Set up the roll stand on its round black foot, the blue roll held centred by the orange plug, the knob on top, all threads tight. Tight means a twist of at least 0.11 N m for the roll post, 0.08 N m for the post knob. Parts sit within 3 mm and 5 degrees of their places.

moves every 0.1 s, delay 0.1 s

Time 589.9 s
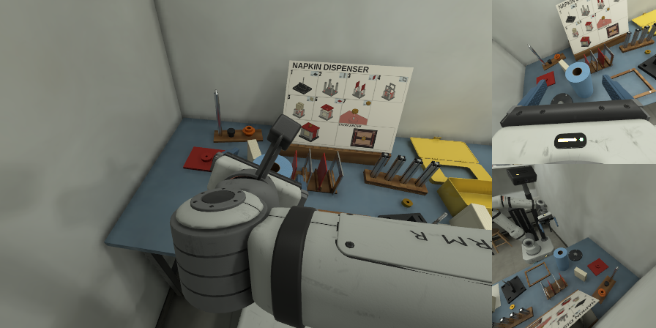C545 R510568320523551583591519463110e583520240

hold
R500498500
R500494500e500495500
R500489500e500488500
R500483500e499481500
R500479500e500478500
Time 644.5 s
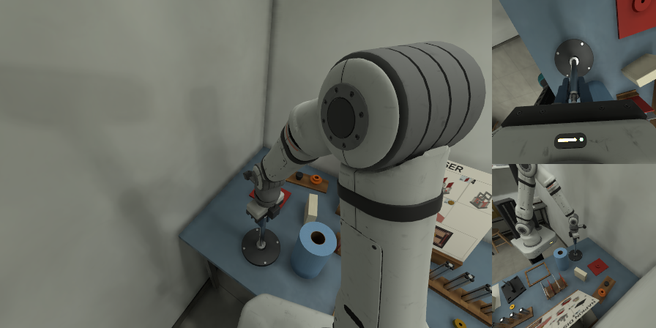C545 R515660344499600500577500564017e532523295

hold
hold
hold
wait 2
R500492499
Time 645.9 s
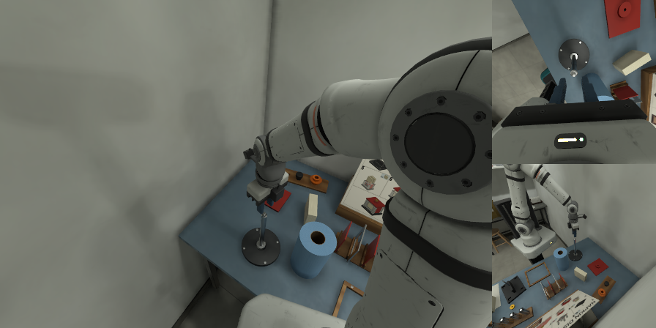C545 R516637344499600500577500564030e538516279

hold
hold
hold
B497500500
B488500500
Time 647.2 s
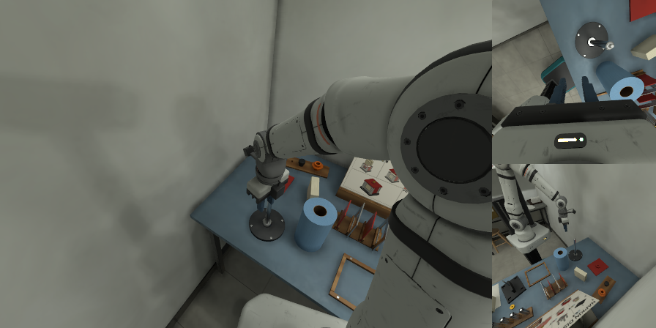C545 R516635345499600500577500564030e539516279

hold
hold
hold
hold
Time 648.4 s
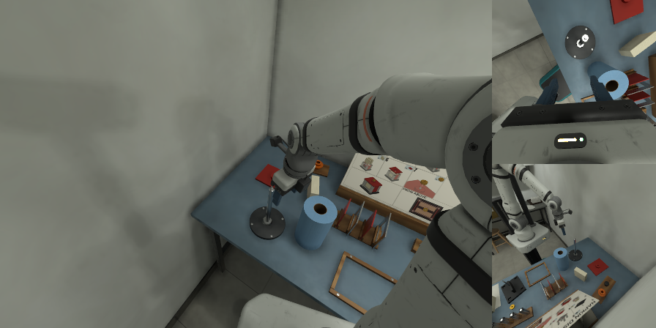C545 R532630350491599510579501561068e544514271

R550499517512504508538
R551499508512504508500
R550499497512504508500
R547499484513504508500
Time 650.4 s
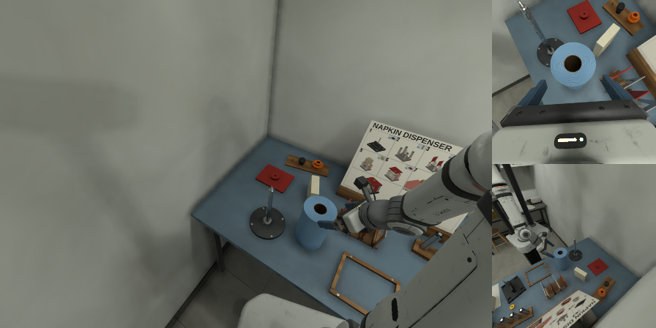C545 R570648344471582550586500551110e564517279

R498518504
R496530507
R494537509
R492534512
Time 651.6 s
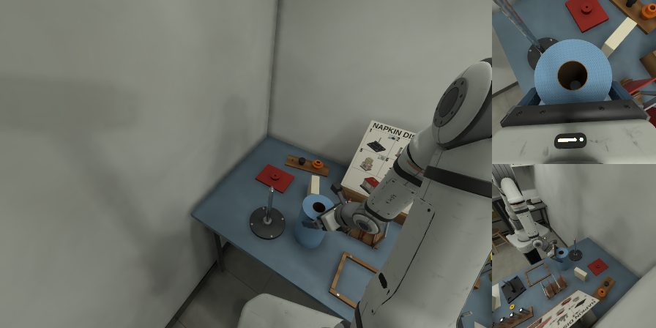C545 R564667355471582550586500551110e570529303

R500500500500500500500
hold
hold
hold
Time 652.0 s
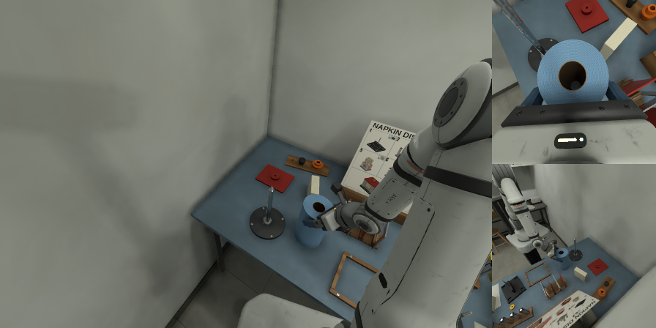C545 R563667355471582550586500551100e570529303

hold
R500492500
R500481499
R499466499
R499456498
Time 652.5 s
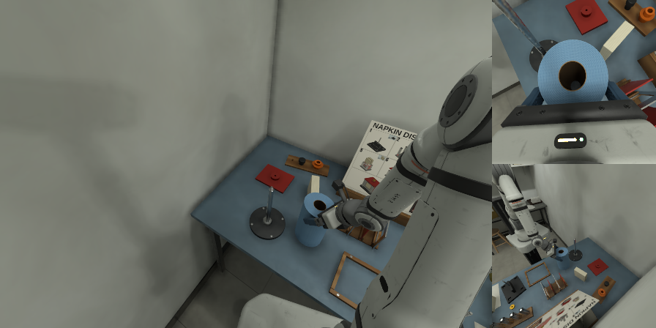C545 R563663355471582550586500551100e569527300

R500452499500500500500
R501454499
R500463500
R500474500500500500500
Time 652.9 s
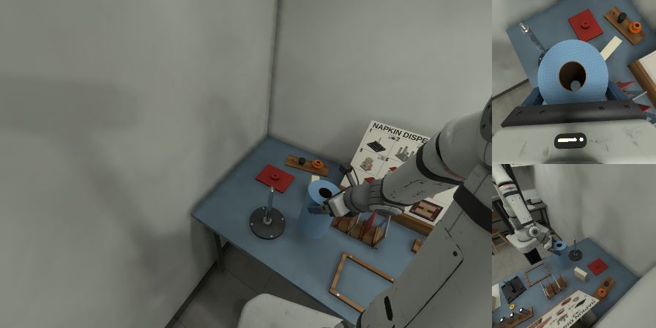C545 R563643355471582550586500551100e559517279

R500487501
hold
hold
hold
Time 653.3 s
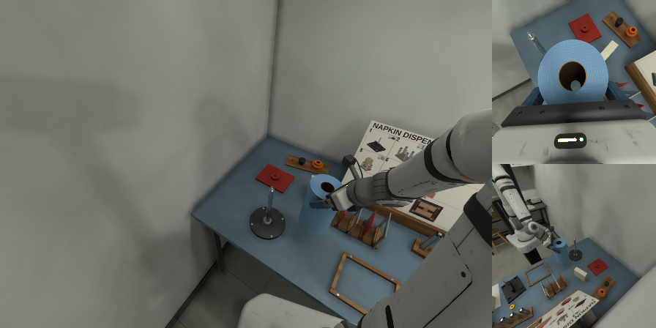C545 R563640355471582549586500551100e558516276

hold
R499490499
R498479500
R494464501
R490456503500501500500
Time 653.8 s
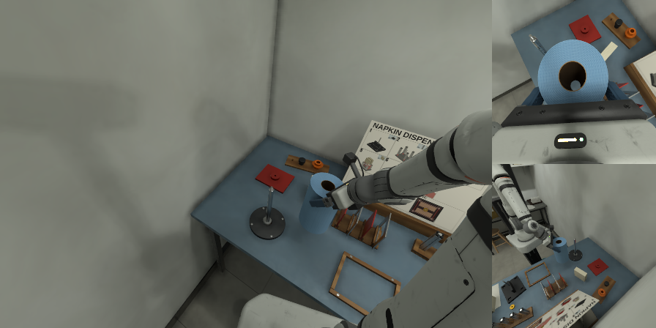C545 R563636355471582549586500551100e556515273

R484450505
R479449507500501500500
R472452510
R465457513
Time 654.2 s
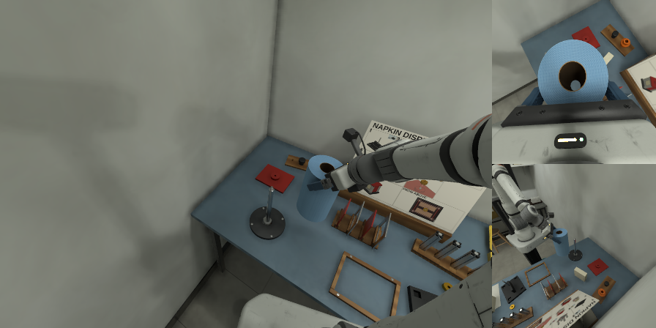C545 R557618357472582550587500550100e549513258

R458466516501498500500
R453474517501496501500
R451484518500493501500
R452492517500492501500
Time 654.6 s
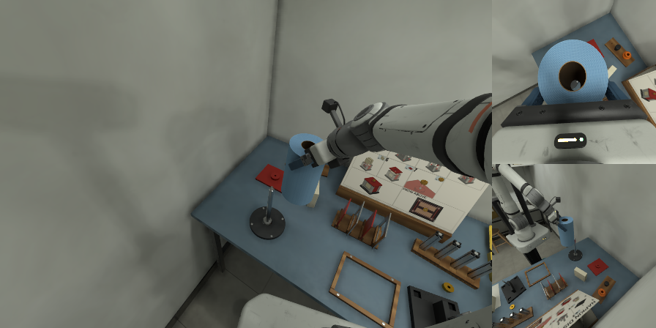C545 R541604363471582549586499552100e547513252

R461499514500493501500
R472502509
R486503505501498500500
R495503502
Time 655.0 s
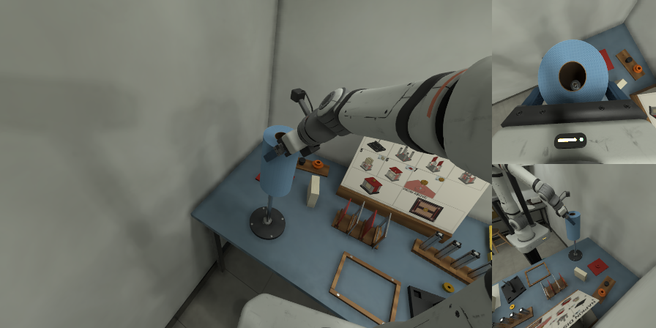C545 R525602369466582546581500559100e547513258

R499502500
R500500500500500501500
hold
hold
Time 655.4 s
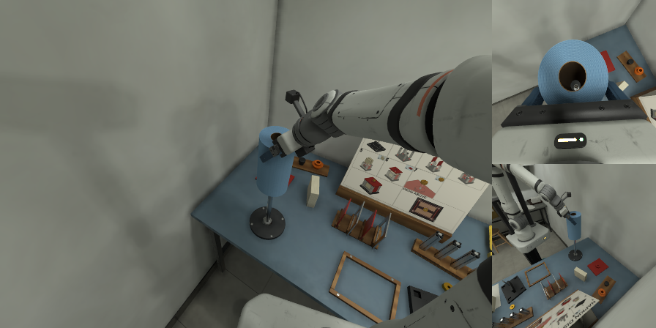C545 R524603370466582546580500560099e547513259

hold
R502509498
R503520498
R502535499
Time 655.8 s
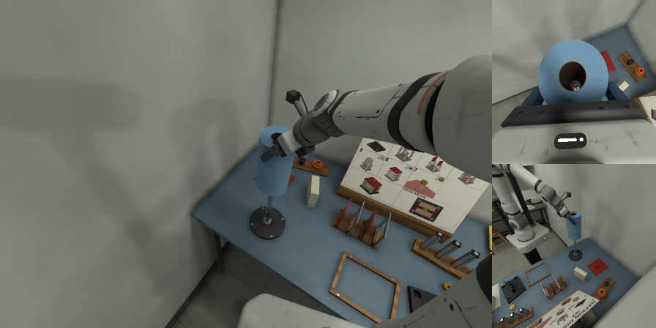C545 R524604370465582546580500560099e547513260

R501545500
R500553500
R500555500
R500556500
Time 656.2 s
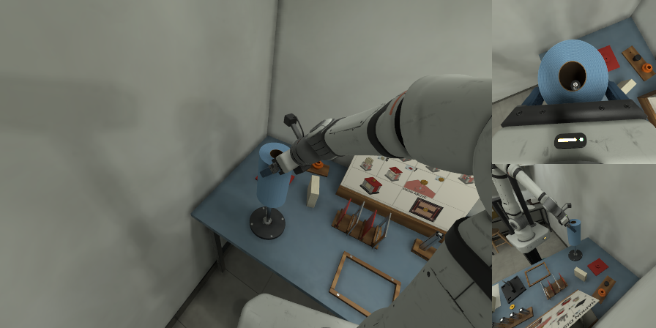C545 R525621369466582546580500560100e546514270

R500557500
R500556500501499500500
R500554500
R500545500
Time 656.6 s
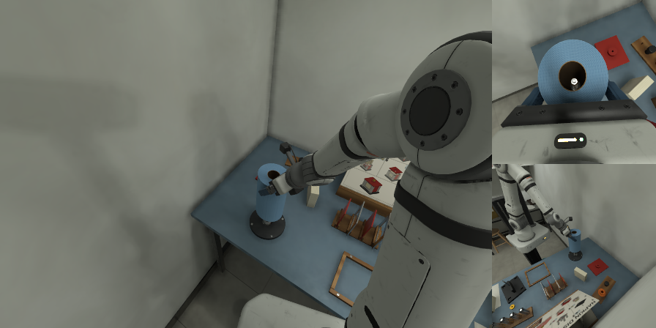C545 R525645369466582546580500560100e546519289

R500534501
R500520500
R500509500
hold
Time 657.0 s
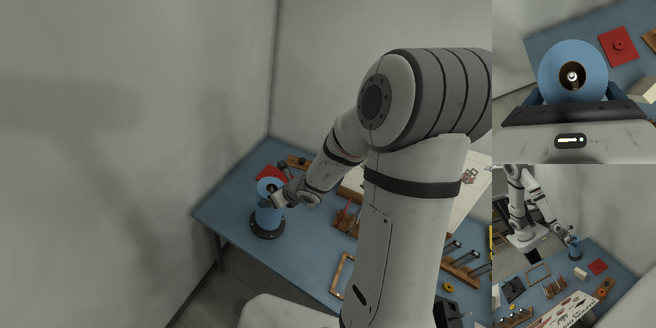C545 R525660369466582546580500560100e546526304

R500499500
hold
hold
R500502500
R501504500
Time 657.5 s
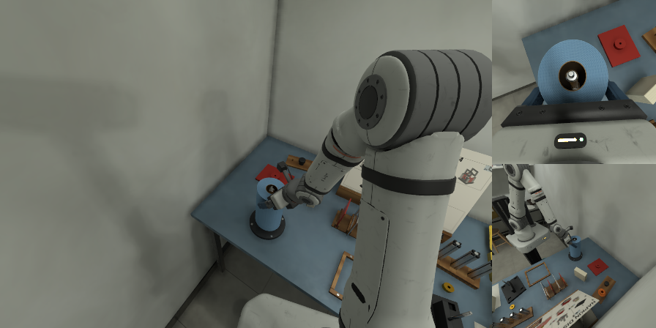C545 R525661369466582546580500560100e546527305

R501506500
R501506500
R500506499
R500509499499501500504
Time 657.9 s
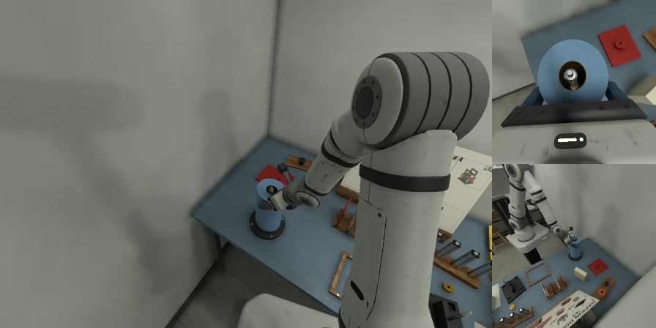C545 R525662370465581547580499560100e546528307

hold
R500507499499500499510
hold
R500501499
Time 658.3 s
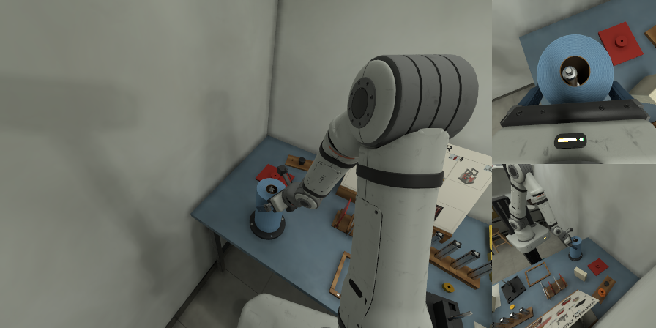C545 R525665369466582546580500560110e546529308

hold
hold
hold
hold
R502491497
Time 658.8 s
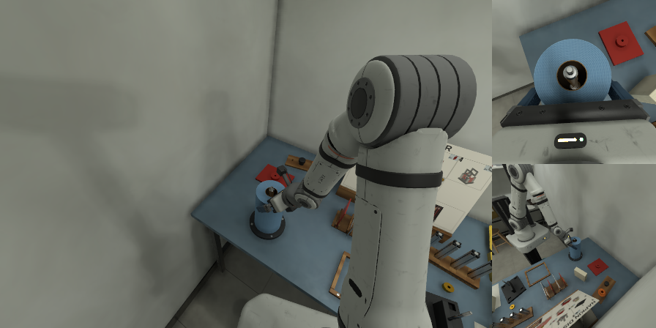C545 R525665369466582546580500560110e546529309

R505480494500501500500
R509465489500502500500
R511457486500502500500
R512457491500503500500
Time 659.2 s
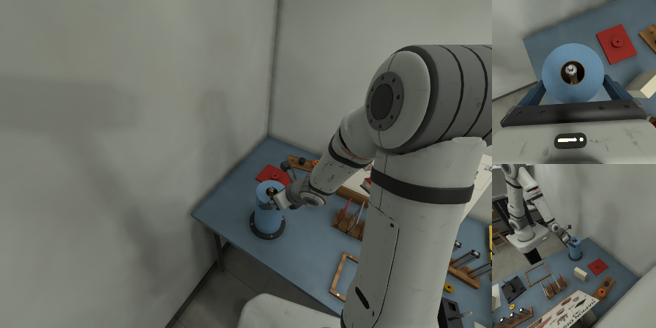C545 R528653366467582547581500558110e547522295

R514463499500504500500
R519470516500507500500
R525474531500509500460
R531480542500511501460
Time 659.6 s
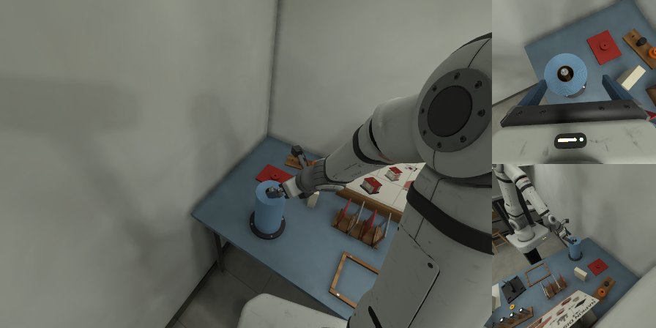C545 R535639371471582550586499551110e549518285

R534487547501511501460
R535493549502511501460
R535497550503511501460
R536499550503511501460
